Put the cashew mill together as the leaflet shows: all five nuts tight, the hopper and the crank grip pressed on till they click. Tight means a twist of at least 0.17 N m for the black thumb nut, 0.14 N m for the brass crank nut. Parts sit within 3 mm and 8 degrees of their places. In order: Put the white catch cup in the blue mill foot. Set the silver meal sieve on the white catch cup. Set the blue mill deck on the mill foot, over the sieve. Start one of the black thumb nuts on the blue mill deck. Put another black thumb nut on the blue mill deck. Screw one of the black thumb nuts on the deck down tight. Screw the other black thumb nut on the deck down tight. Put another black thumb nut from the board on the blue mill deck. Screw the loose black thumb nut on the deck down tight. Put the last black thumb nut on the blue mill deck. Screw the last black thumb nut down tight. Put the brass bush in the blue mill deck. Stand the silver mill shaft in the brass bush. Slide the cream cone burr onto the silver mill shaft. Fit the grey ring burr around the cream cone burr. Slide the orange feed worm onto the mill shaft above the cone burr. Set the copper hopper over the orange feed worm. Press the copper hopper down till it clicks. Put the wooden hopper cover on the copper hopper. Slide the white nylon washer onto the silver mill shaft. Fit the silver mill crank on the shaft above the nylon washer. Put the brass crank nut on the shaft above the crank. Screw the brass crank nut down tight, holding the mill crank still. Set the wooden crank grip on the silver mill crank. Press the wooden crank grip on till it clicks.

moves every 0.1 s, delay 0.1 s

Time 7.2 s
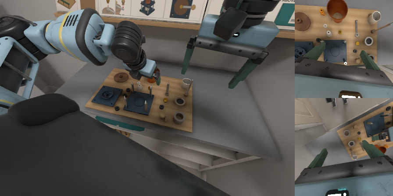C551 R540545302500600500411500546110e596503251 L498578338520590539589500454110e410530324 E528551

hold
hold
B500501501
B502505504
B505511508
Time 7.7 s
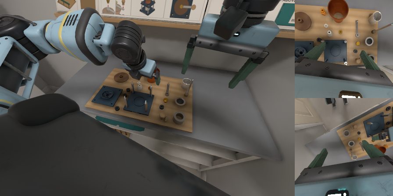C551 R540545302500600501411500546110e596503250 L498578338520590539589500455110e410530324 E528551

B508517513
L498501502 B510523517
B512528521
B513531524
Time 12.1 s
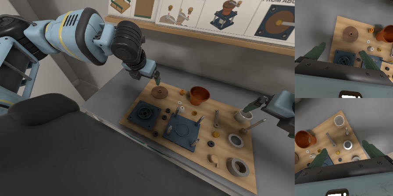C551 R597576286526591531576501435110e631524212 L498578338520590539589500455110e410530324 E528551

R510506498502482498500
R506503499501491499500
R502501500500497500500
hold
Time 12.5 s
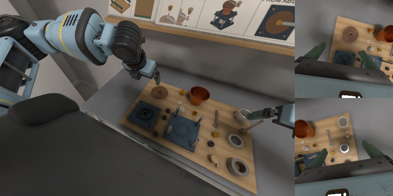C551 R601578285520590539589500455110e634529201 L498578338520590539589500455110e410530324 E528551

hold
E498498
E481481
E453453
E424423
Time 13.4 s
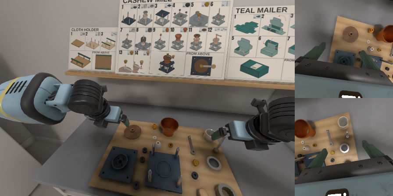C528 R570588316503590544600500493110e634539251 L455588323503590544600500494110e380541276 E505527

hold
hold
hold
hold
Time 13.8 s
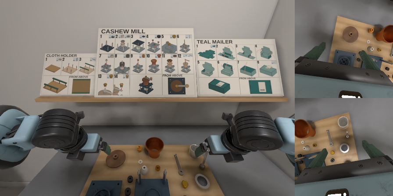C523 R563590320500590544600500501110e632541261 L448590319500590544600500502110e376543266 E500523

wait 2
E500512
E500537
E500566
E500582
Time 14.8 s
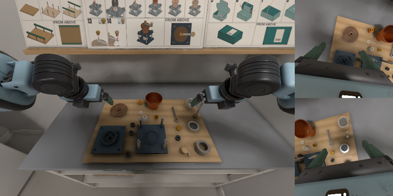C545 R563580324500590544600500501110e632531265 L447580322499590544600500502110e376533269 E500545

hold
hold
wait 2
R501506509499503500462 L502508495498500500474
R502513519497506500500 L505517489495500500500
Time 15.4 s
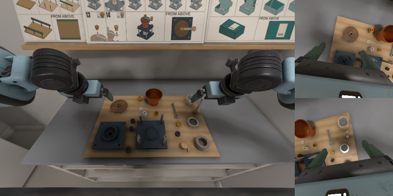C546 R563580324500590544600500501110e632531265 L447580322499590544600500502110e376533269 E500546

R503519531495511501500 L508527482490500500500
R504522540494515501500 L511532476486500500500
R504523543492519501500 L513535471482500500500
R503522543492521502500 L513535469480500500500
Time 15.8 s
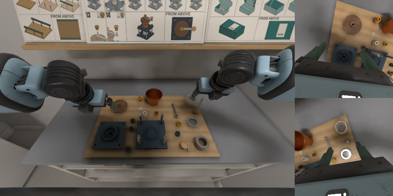C546 R564589339506593535598500482072e622534277 L451592313500596528600500502093e379538274 E500546

R503524540492520503500e470507527 L511535474482500500500
R503527533493517503500 L509533479485500500500
R502525521496513502500 L505527487489500500500e507511506
R501521510498508501500 L502520494494500500500e503506503
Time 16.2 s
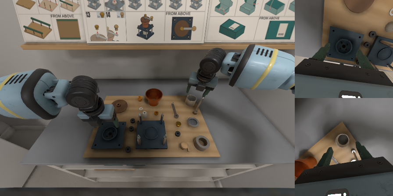C546 R565598353510597523591500458072e612537285 L456605303499600505600500502084e383543277 E500546

R500512504499504500500 L501511497497500500500
hold
R500499500
hold
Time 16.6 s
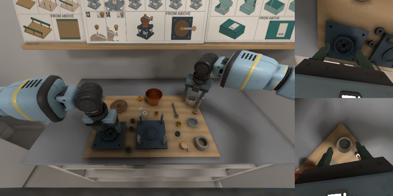C546 R565604356511597520587500451072e609540287 L456611302500600499600500502084e384545278 E500546

hold
hold
R500511500 L499507500
R500521500 L499514500
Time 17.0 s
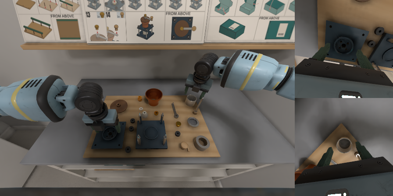C546 R565605356511597520587500451072e609540288 L456612302500600499600500502084e384545278 E500546

R500522500 L500515500
R500516500501500501460 L500511500500500500460
R500510500500500501460 L500506500500500500460
R500504500500500500460 L500502500501500500460
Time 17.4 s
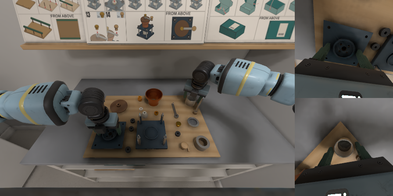C546 R565613356511597520587500451061e608544287 L456617301500600499600500502076e384548278 E500546

R499500500500500500460 L500500500501500500460
R499500500500500500490 L500500500500500500490
R500500500500500500490 L500500500500500500490
R500500500500500500490 L500500500500500500490
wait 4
R499489499500498500500
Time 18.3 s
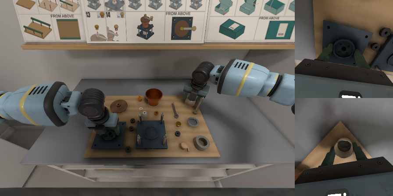C546 R565613356511597520587500451054e608544288 L456617301500600500600500502068e384548278 E500546

R496476498500497500500
R489464493500495500500e502481498
R482459485500493500500e503478497
R476458475500493500500e503477496
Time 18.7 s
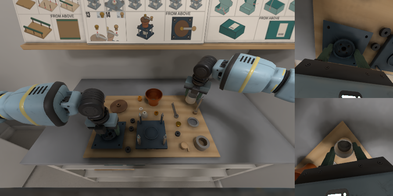C546 R563604354510597520589500455054e609540287 L456617301500600500600500502068e384548278 E500546

R472463468500493500500
R468467463500492500500
R466474459499492500500
R464480457499493500500
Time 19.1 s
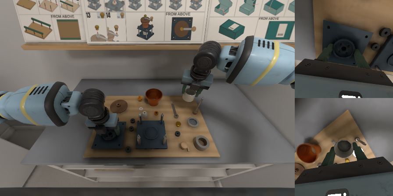C546 R549586339507597522594501467054e610530286 L456617302500600500600500502068e384548278 E500546

R463487455499493500500e490487504
R461493455499492500500
R459499456500492500500
R458508459500492500500
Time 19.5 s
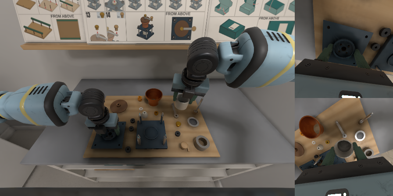C546 R535581322505597522597500477054e606526287 L456617302500600500600500502068e384548278 E500546

R457516463499492500500
R458524472499491500500e464506517
R461531481500491500500
R466537491500492501500
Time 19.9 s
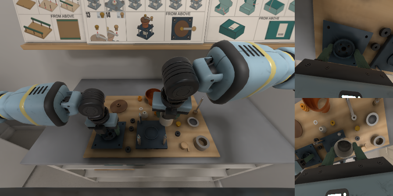C546 R517587306503597523599500489054e592527294 L456617302500600500600500502068e384548278 E500546

R473538500500493501500
R484532504500495501500
R492523505500496500500
R497512503
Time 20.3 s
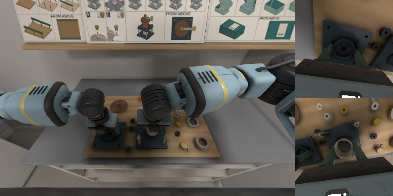C546 R506603304500597523600500499054e581536298 L456617301500600500600500502068e384548278 E500546

R500504501
hold
hold
R500502500
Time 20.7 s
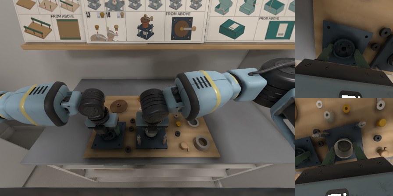C546 R505606305500597523600500501054e580538299 L456617302500600500600500502068e384548278 E500546

R500504500
R500505500
R500504500
R500504500
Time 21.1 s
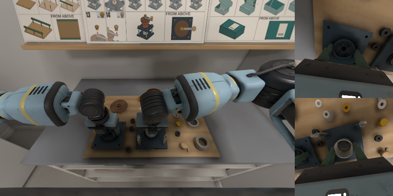C546 R505608305500597523600500501054e580539299 L456617302500600500600500502068e384548278 E500546

R500505500
hold
R500501500
hold
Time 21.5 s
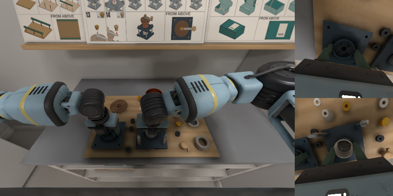C546 R505610305500597523600500501054e580540299 L456617302500600500600500502068e384548278 E500546

hold
hold
R500501500500500500510
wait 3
R500498500
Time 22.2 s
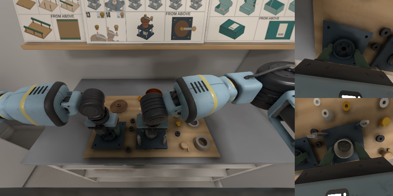C546 R505610305500597523600500501064e580540299 L456617302500600500600500502068e384548278 E500546

R500489500
R502479500
R509475502e511481496
R519476505501499500510e521481493
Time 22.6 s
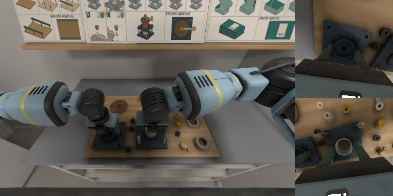C546 R507603305500597523600500501064e582536298 L456617302500600500600500502068e384548278 E500546

R533481510504498500500
R547489514506497500500
R555499517507495500500
R558508517508495500500
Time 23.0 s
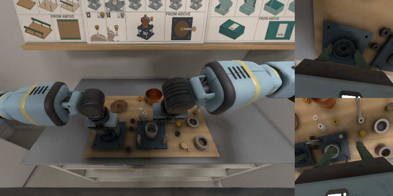C546 R522597310498596529600500505074e595532294 L456617302500600500600500502068e384548278 E500546

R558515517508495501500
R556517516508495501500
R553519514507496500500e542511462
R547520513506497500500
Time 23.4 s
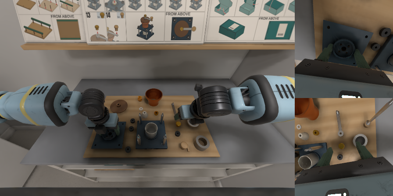C546 R546603318495592540599500513074e620537279 L456617302500600500600500502068e384548278 E500546

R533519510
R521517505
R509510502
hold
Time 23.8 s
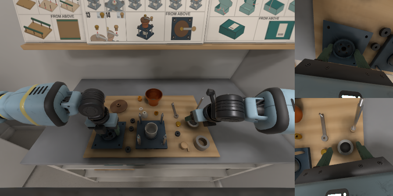C546 R559611321493590543599500515074e631542267 L456617302500600500600500502068e384548278 E500546

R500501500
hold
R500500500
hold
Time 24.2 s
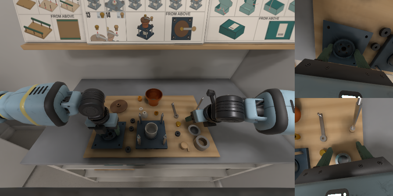C546 R559611321494590543599500515074e631542268 L456617302500600500600500502068e384548278 E500546

R499500498498500500500
R498500490492500499500
R497500483485500498500
R495499477478500497500
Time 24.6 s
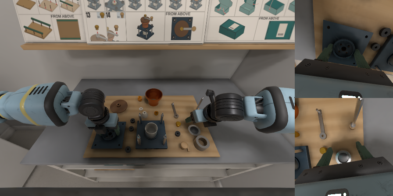C546 R559611317495594533599500515074e629541269 L456617302500600500600500502068e384548278 E500546

R495498475475500496500
R496501480478500497500
R498503488485500498500
R499503494492500499500e493497507
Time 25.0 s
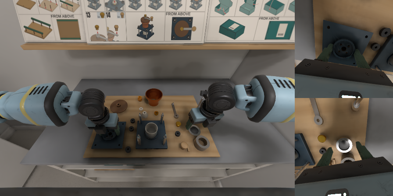C546 R557612309500600503599500514074e624539275 L456617302500600500600500502068e384548278 E500546

hold
hold
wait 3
R501501500
hold
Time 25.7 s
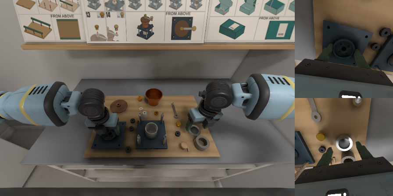C546 R557612309500600500599500515074e624538275 L456617301500600500600500502068e384548278 E500546

hold
R501508500
R501515500
R500516500
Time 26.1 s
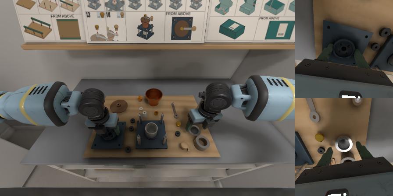C546 R558615309500600500599500515074e624538275 L456617302500600500600500502068e384548278 E500546

R500513500500500500460
R500507500500500500460
R500502500500500500460
hold
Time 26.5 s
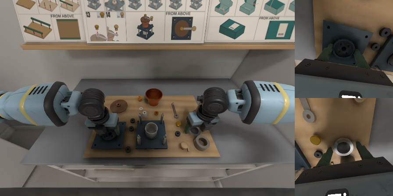C546 R558619309500600500599500514072e623541276 L456617301500600500600500502068e384548278 E500546

R500500500500500500460
R500500500500500500460
R500500500500500500490
R500500500500500500490
R500500500500500500490
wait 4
R496490501
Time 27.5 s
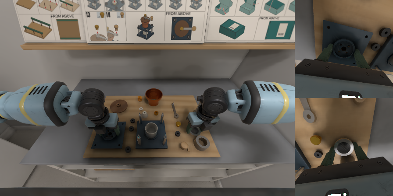C546 R558619309500600500599500514057e623541276 L456617301500600500600500502068e384548278 E500546

R490479501500501500500
R476473501500503500500
R462472500500505500500e473485522
R449475497500506500500e464484528
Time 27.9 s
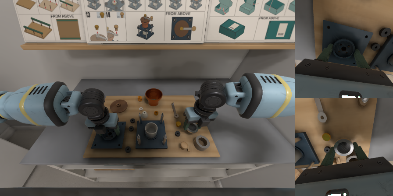C546 R548609309500600500599500510057e617536281 L456617302500600500600500502068e384548278 E500546

R442480492500506500500e458487529
R440486489500505500500e453491528
R439488489500504500500e447493526
R443493489e450495521
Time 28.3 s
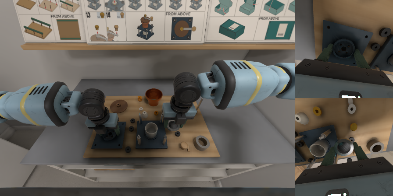C546 R525602305501600501600499503057e602533290 L456617302500600500600500502068e384548278 E500546

R449495491
R464501495500501501500
R478506497
R491505499
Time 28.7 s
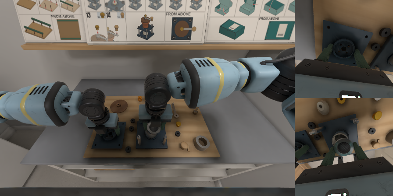C546 R506602302501600500600499501057e583532298 L456617302500600500600500502068e384548278 E500546

R498502500
hold
hold
R500501503490500500500
R500502507481500500500
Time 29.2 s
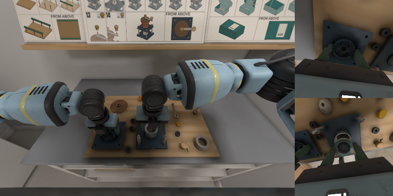C546 R505602302500600499600500501057e580534298 L456617302500600500600500502068e384548278 E500546

R500504507485500500500
R500505504
R500503503
R501502504501500500500
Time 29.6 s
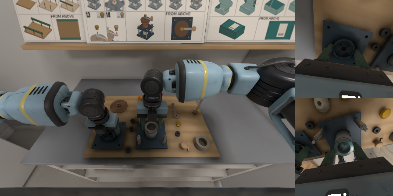C546 R505604304500598481600500501057e579538299 L456617302500600500600500502068e384548278 E500546

R500502503507500500500
R500503501514500500500e502488499
R500502500515500500500
R500502499511500500500
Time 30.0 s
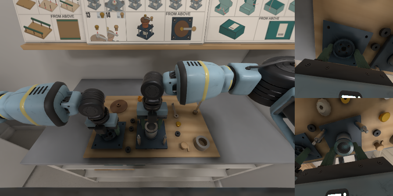C546 R505605305500600495600500501057e580535298 L456617301500600500600500502068e384548278 E500546

R500501500506500500500
hold
hold
R500500499499500500500
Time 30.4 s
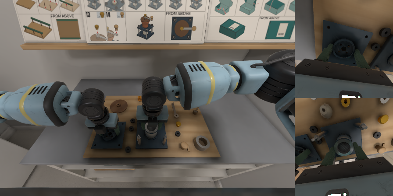C546 R505605305500600502600500501057e580534298 L456617301500600500600500502068e384548278 E500546

R500501498498500500510
R500501498498500500500
hold
hold
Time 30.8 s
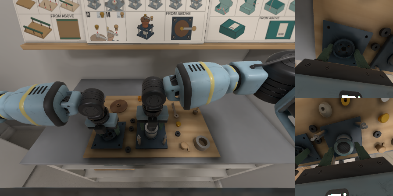C546 R505605304500600500600500501067e580534298 L456617301500600500600500502068e384548278 E500546

R500499500 L500498500
R501491500500499500500 L502488500
R504481500500497500500 L504475499
R514476500500493500500 L511461498
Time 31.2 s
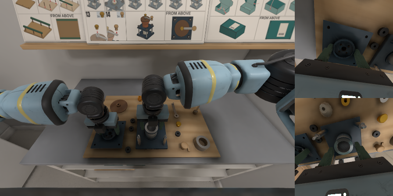C546 R505603304500600500600500502067e580533298 L457613301500600500600500502068e384547278 E500546

R527475500500489500470e527485491 L519452498e513475510
R539475500500486500500e538485485 L529452499e523473516
R548476500500485500500e546489481 L538458501e533478520
R552478501500485500500e549493476 L548468503e541481523
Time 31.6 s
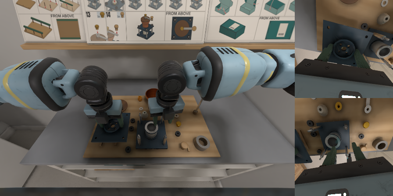C546 R518592304500600501598500520043e591528294 L466595301499600500600501502068e390538282 E500546

R554481500499485500500e548496473 L553480504e547487523
R554482501499485500500e546498470 L553491503e548492520
R554484500500485500500e543501467 L547500502e545500516
R554484500500485499500e540503465 L533506502500500499500e531503510
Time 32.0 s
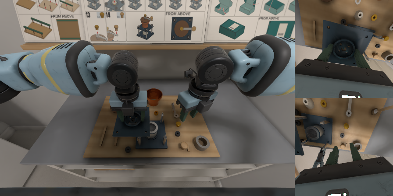C546 R542584305499600500591500541037e612526283 L488588303499600500600501502068e409532292 E500546

R553487500500485499500e536506465 L519510501
R548492500500485500500e530506467 L507506500
R540497500500486500500 L502502500
R528504500500489499500
